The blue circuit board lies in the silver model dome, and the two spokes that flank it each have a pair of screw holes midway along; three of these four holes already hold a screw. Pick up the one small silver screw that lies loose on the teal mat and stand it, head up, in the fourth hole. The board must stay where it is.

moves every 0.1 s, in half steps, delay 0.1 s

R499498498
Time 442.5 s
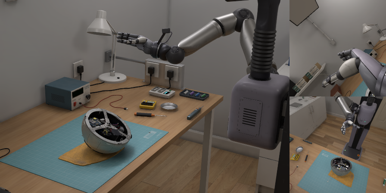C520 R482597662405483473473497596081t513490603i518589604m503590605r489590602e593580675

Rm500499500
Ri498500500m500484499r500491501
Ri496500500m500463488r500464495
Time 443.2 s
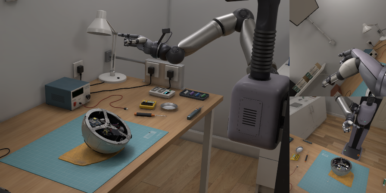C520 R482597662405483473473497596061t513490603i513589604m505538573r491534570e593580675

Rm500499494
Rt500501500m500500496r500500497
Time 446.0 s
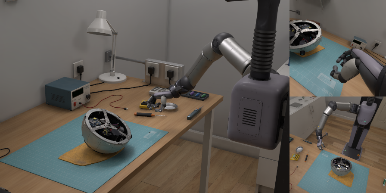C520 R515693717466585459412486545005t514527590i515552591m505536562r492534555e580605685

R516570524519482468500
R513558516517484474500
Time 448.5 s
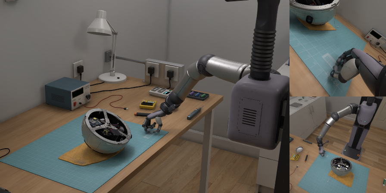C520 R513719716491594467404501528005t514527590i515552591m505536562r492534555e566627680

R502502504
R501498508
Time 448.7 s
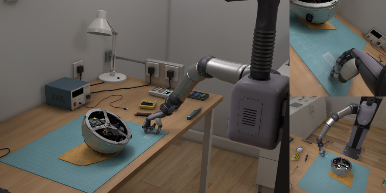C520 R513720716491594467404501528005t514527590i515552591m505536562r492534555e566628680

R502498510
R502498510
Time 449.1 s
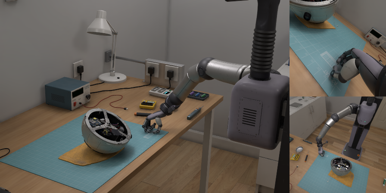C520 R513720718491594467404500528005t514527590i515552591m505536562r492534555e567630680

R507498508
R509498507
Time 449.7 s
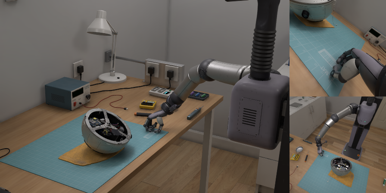C520 R514720720491594467404500528005t514527590i515552591m505536562r492534555e568631681

hold
hold
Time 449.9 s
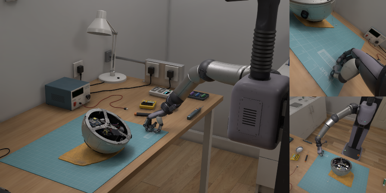C520 R514719721491594467404500528005t514527590i515552591m505536562r492534555e567632681

hold
R502498499
R503500501
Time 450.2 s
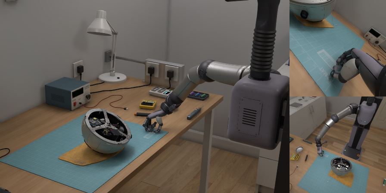C520 R513719721491594467404500528005t514527590i515552591m505536562r492534555e567632681

R505500502
R507500501
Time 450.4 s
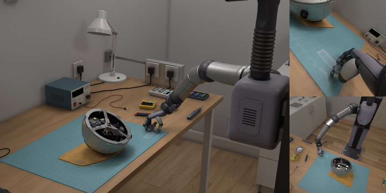C520 R514720721491594467404500528005t514527590i515552591m505536562r492534555e567632681

R509498501
R508498499
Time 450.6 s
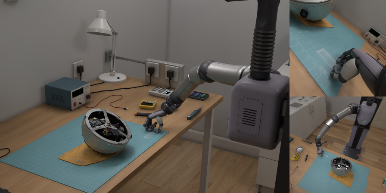C520 R514720721491594467404500528004t515527590i515552591m505536562r492534555e568632681

R502498504
R493496509
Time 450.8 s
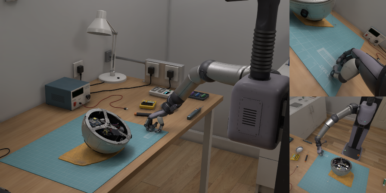C520 R515720721491594467404500529004t515527590i515552591m505536562r492534555e568632681

R490496508
hold
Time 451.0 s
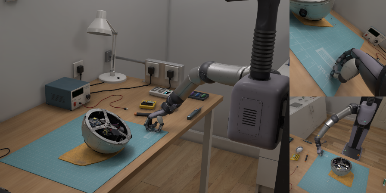C520 R514720723491594467404500528004t515527590i515552591m505536562r492534555e568633681

hold
hold
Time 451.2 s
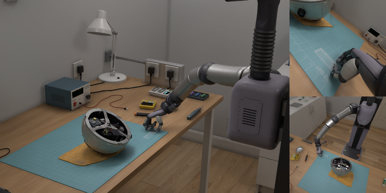C520 R514720723491594467404501528004t515527590i515552591m505536562r492534555e568635681

hold
R499500498504488500500
R498500501508478499500
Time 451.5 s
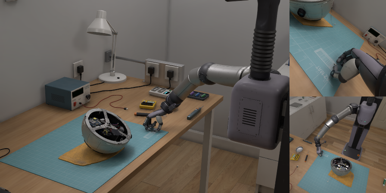C520 R514720723491594467404500528004t515527590i515552591m505536562r492534555e568635681

R500500500508478499500
hold
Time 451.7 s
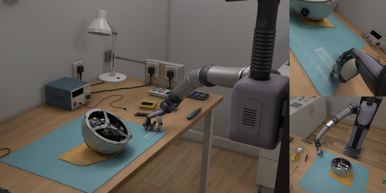C520 R513720723493595469402500521004t515527590i515552591m505536562r492534555e568637680

R501498497
hold
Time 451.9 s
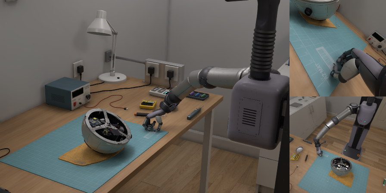C520 R514720723495595470402500518004t515527590i515552591m505536562r492534555e569639680

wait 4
Rt500505500i500496500
hold
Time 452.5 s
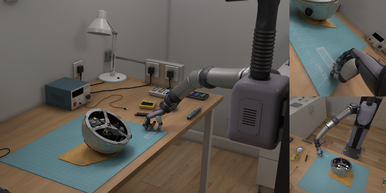C520 R514720723495595470402500518004t514527590i515552591m505536562r492534555e568639680

Ri500495500
Rt500503500i501495500
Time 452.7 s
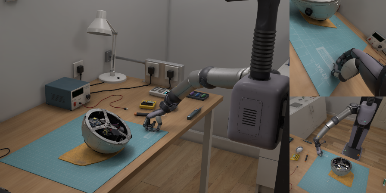C520 R514720723495595470402500518000t515531590i515549592m505536562r492534555e568639680

Rt500502500i501495500
Rt500503500i501495500
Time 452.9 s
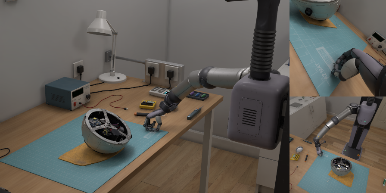C520 R514720723495595470402500518000t515532590i516546592m505536562r492534555e568639680

Rt500503500
Rt500500499i500499499
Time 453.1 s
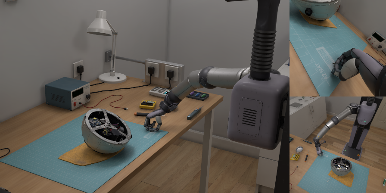C520 R514720723494595470402500518000t515533591i516544592m505536562r492534555e568639680

Ri500499498m500500499r500500499
Rm500500498r500500498
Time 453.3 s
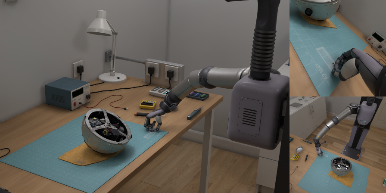C520 R514720723495595470402500518000t514533591i516544592m505536562r492534555e569639680

Rt500502499i500498499
Rm500500498
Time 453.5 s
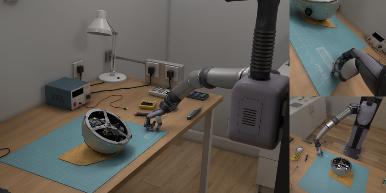C520 R514720723495595470402500518000t514532590i516544591m505536561r492534554e569639680

hold
hold
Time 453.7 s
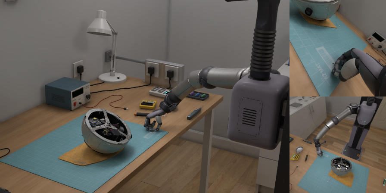C520 R514720723495595470402500518000t514533590i516544592m505536560r492534553e569639680

R498492496
R500486496
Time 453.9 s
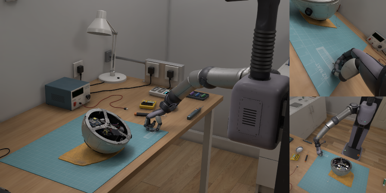C520 R514720723495595470402500518000t514533590i516544592m505536560r492534553e569639680

R501478497
R501472497
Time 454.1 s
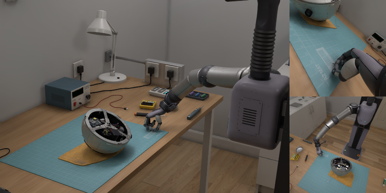C520 R513719723494595470402500518000t514533590i516544592m505536559r492534553e568637680

R501462497e499458507
R501456497e499454507
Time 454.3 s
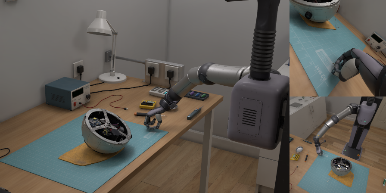C520 R513716723494595470402500518000t514533590i516544592m505536559r492534553e568635680

R501464497e502462506
hold
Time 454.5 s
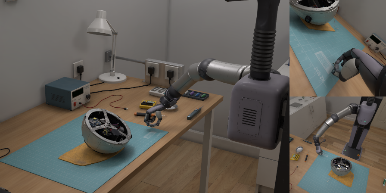C520 R513713723494595470402500518000t514533590i516544592m505536559r492534553e568631681

hold
hold
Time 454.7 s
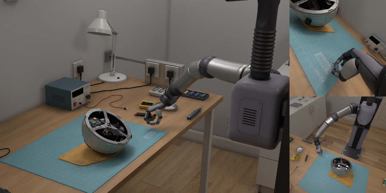C520 R514712723494595470402500518000t514533590i516544592m505536559r492534553e568628681

hold
R501510497500514500500
R502522499502530499500
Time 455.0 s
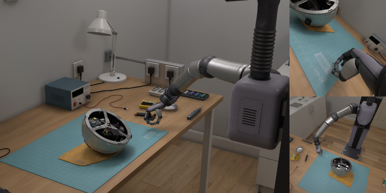C520 R514711723494595470402500518000t514533590i516544592m505536559r492534553e568628681

R504532498502540499500
R506532498502542499500
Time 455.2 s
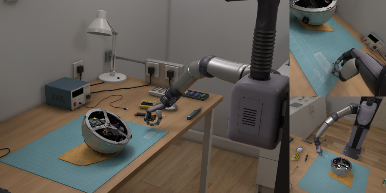C520 R514713723492595470403500525000t514533590i516544592m505536559r492534553e568627681

R505526496502540499500
R505520496502536499500
